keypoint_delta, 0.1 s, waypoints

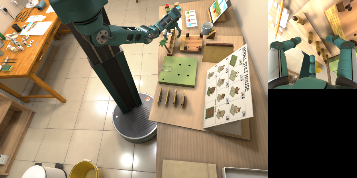R 119 882 1018, 0 100 1, 16 1 -99, 78, tips 0 -45 152, 46 26 153, -39 22 151. Base. Camera 975, -17 83 53, 98 20 0

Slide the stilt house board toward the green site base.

R514462532519496507482504514t500501501i495498500m501499501 B500500500
